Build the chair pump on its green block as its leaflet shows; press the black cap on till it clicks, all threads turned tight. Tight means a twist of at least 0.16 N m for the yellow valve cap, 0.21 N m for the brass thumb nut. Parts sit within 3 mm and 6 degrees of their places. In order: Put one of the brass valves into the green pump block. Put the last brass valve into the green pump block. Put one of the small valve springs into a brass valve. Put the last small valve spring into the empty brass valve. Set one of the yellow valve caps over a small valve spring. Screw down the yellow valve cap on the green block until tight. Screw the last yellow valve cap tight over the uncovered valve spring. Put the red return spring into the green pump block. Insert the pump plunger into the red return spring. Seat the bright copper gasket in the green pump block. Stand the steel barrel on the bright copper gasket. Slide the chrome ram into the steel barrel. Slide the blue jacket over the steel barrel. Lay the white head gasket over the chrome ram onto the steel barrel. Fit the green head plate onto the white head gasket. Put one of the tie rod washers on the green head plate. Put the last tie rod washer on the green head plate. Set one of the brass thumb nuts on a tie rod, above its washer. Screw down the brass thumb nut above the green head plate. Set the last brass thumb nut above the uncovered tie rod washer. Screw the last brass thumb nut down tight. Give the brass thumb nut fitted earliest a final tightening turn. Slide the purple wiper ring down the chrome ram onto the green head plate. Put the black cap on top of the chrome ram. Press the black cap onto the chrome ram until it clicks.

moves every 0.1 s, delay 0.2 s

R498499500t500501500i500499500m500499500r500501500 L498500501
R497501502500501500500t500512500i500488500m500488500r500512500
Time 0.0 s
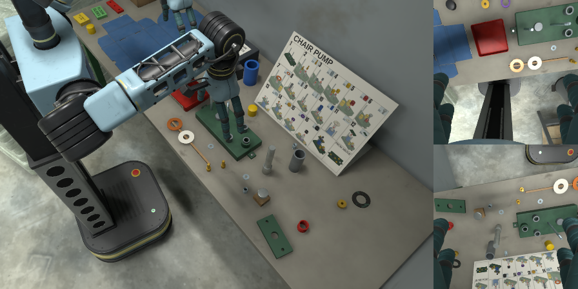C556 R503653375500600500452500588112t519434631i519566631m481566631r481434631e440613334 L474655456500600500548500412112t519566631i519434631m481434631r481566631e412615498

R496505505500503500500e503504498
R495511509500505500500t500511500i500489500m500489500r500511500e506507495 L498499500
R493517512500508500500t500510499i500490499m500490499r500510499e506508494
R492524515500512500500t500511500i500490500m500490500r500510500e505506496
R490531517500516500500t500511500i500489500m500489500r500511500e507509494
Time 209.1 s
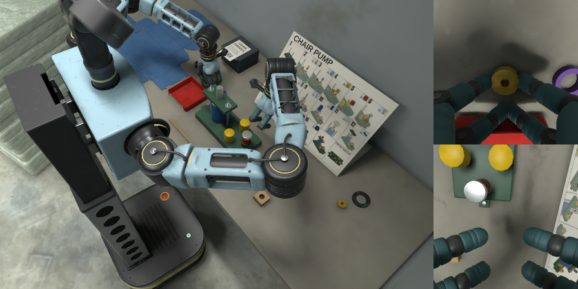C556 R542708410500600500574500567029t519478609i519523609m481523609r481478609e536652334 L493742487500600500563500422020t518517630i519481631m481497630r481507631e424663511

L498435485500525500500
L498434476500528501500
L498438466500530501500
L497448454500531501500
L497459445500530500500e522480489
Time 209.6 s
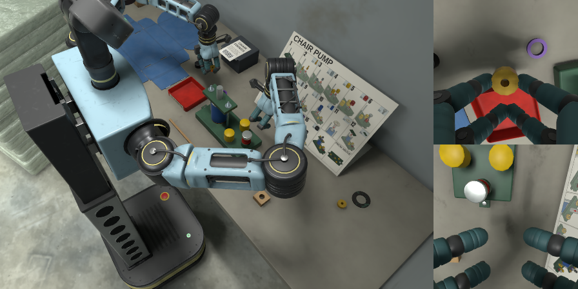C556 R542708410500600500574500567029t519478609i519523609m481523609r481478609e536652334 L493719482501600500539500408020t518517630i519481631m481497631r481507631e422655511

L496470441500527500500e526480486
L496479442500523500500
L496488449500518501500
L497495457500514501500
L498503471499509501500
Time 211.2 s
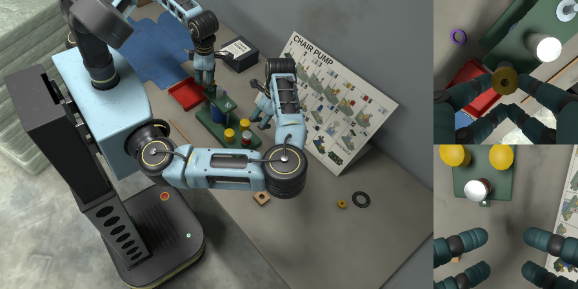C556 R542708410500600500574500567029t519478609i519523609m481523609r481478609e536652334 L492703450500600500486500401020t518517630i519481631m481497631r481507631e437646503

L499503500
L498504500
L499508500
L499512500
L499510500
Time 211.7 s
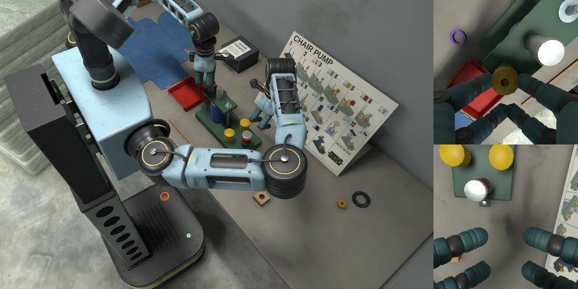C556 R542708410500600500574500567029t519478609i519523609m481523609r481478609e536652334 L492705450500600501486501401020t518517630i519481631m481497631r481507631e438646503

hold
hold
hold
L500501502500514500500
L500501504500529500500
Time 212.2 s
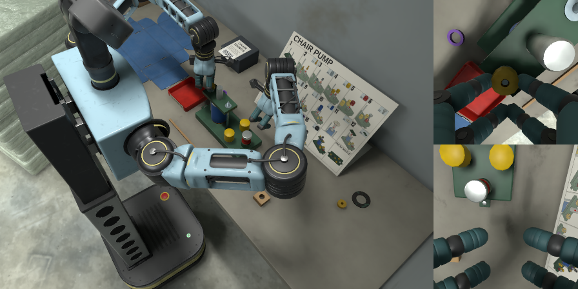C556 R542708410500600500574500567029t519478609i519523609m481523609r481478609e536652334 L492708450500600501486501401020t518517630i519481631m481497631r481507631e438648503

L501501506500540500500
L502500506500544500500
L503500506500545500500
L504501505500543500500t500490497i500517493m500517491r500484491e499502501
L503501504500531500500t500497499i500506498m500506497r500494497e500501500
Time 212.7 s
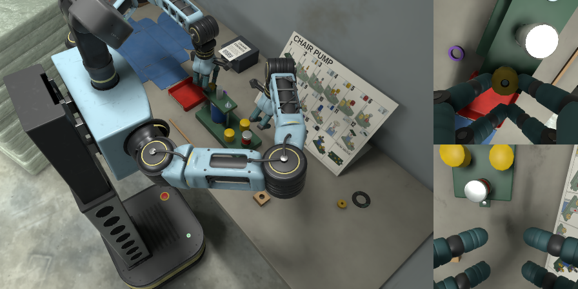C556 R542708410500600500574500567029t519478609i519523609m481523609r481478609e536652334 L492708451501600501452501412020t518517630i519481631m481497631r481507631e437650504

L502501502500517500500t500501500i500499500m500499500r500501500
Lt500503500i500497500m500497500r500503500
Lt500504500i500495500m500495500r500505500
L499500500t500508500i500491500m500482500r500514500
Lt500508500i500495500
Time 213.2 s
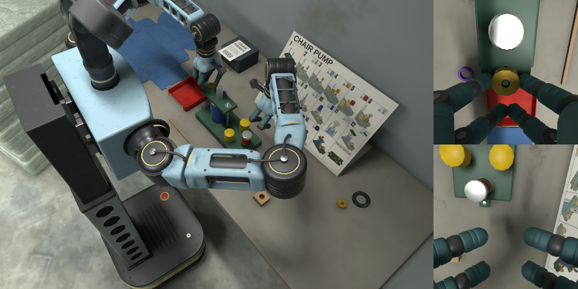C556 R542708410500600500574500567029t519478609i519523609m481523609r481478609e536652334 L493708453501600500421501438024t518520630i519479631m481495631r481509631e437650504

Lt500503500i500500501
L501499499t500496501i500504501m500498500r500500499
L512499498t500496501i500505500r500497500
L521498497500500501500t500496501i500506500
L510499501t500495500
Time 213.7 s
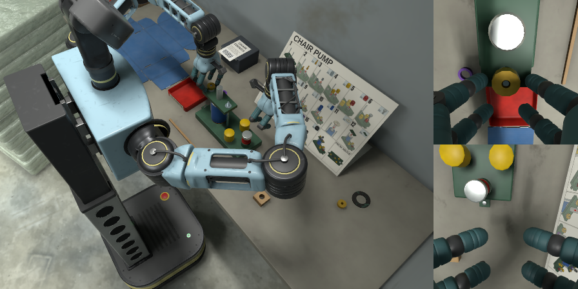C556 R542708410500600500574500567029t519478609i519523609m481523609r481478609e536652334 L494708453501600500421501438035t518526631i519475631m481479631r481522631e437650504

L493499508t500494498i500506498m500505498r500496498
L482500519t500488496i500512495m500513495r500488495
L479500526t500483494i500519492m500520492r500481492
L476500514t499481494i500518492m500519492r500482492
L476500495t500482494r500487494
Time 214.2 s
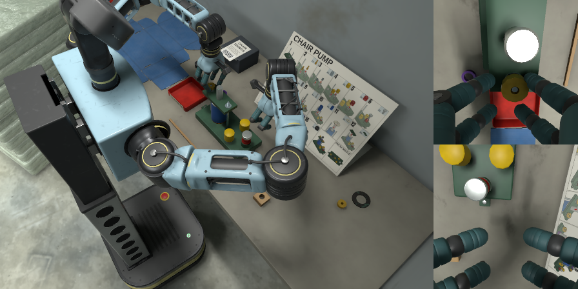C556 R542708409500600501574500567029t519478609i519523609m481523609r481478609e536652334 L495708454500600500421500439024t519526632i519486629m481488629r481513629e435651505

L491500480t500503503i500487506m500487505r500512505
L508499476500500500500t500508504
L517499474i500485506
L523499469i500483506
L533500478i500481506e525497485
